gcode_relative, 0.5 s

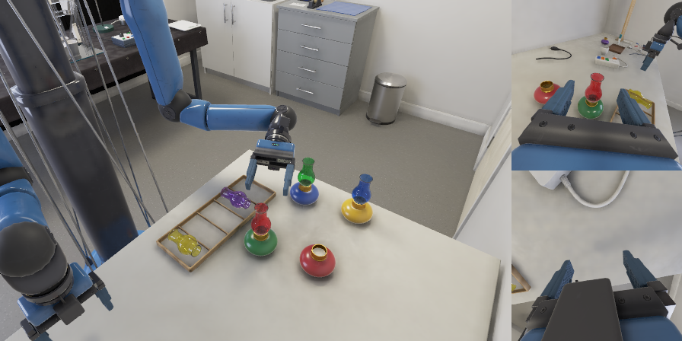R 415 -259 62, 0 0 -100, 0 -100 0, 94. L 497 186 141, 44 -86 -26, -89 -46 0, 79. Base. Camera 839 -258 654, -50 59 -64, 76 65 0

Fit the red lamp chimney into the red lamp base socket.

T1 G91 G1 X0.0 Y0.1 Z-7.2
T2 G91 G1 X-0.5 Y-0.8 Z-7.8
